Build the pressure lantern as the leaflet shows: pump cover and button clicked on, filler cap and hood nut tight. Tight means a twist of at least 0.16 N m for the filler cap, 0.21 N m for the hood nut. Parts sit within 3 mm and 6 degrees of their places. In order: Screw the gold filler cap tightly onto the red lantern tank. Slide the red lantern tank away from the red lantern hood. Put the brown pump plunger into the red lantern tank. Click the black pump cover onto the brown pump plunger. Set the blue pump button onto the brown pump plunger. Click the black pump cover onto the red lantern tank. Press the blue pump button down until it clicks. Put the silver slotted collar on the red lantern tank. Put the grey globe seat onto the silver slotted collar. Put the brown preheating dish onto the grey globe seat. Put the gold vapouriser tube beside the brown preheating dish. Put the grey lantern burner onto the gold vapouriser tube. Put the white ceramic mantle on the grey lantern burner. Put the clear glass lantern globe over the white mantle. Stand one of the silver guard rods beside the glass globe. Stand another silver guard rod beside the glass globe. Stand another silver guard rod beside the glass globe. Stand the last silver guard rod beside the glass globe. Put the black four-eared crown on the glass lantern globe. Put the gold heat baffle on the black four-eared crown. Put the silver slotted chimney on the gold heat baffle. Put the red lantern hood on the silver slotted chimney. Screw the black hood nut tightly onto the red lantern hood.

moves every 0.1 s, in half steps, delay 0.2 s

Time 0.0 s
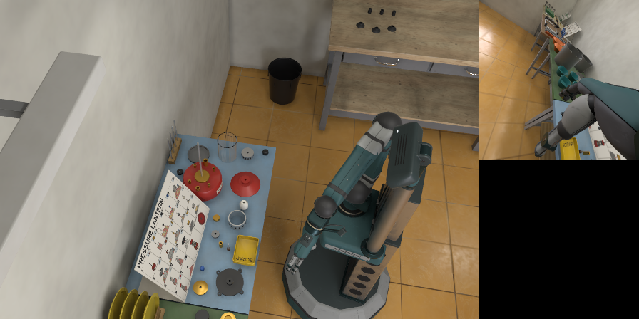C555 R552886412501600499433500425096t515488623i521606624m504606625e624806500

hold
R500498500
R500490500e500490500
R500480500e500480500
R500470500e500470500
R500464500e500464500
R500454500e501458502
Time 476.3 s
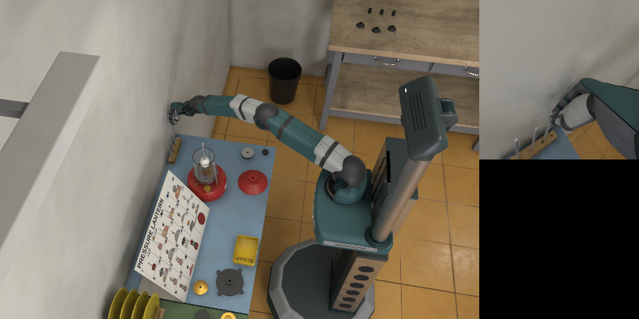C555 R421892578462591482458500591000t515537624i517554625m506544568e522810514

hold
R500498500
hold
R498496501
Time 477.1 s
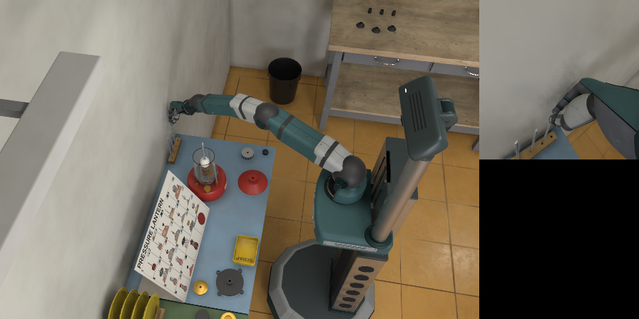C555 R421891578462591482458500591000t515537624i517554625m506544568e522810514

hold
Rt502505499i500497499
hold
hold
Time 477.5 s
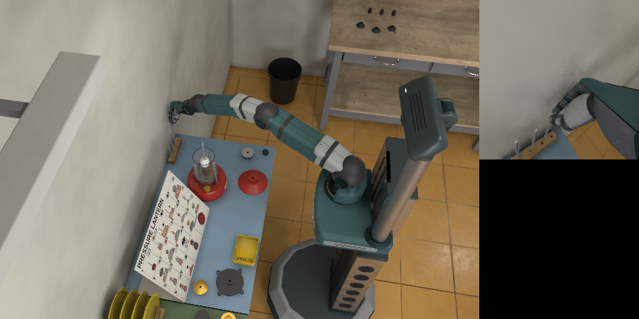C555 R421891578462591482458500591000t515537624i517554625m506544568e522810514

R510496497
R526492494500502500500
R549482487
R571474481500504500500
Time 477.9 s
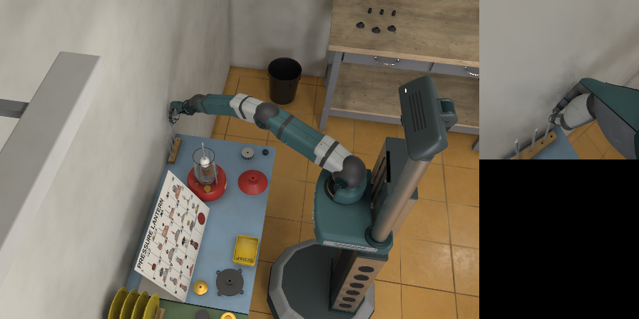C555 R422891577462591482458500591000t516538624i516555626m506544568e522809514

R589466472500504500500
R599462467500506500500
R601458461499506498500
R597458457
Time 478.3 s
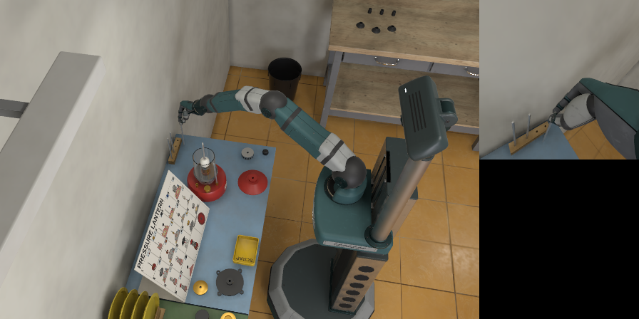C555 R435886574461591484461499592000t516538624i516555626m506544568e528791512

R589460445
R583464432
R573472417499496498500
R561480407499494498500
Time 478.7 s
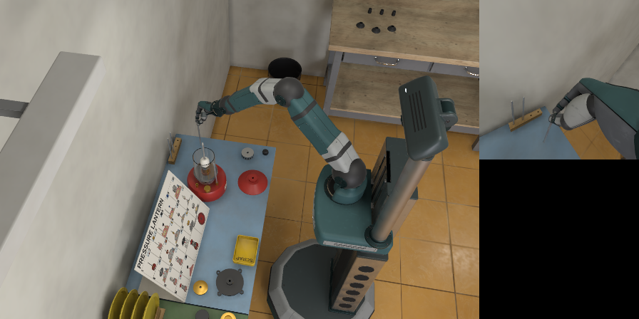C555 R455878565460591485463499593000t516538624i516555626m506544568e538771507

R548488407499492498500t500504499i501496499
R536492415497492499500
R523498438497494499500
R513500458499494498500
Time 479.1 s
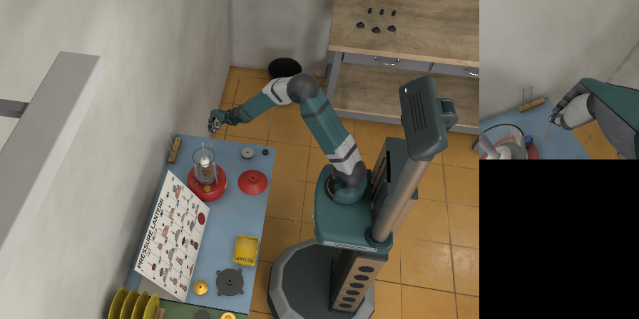C555 R468873548461591484460499592000t516538624i516555626m506544568e547758497

R503500479499496498500
R500500491
hold
hold
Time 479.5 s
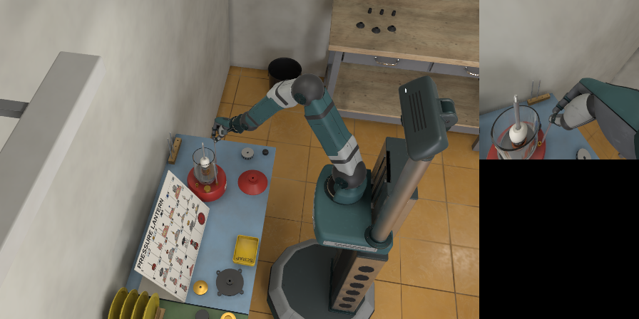C555 R472873538462591482457499590000t515538624i517555626m506544568e549755493

hold
hold
hold
hold
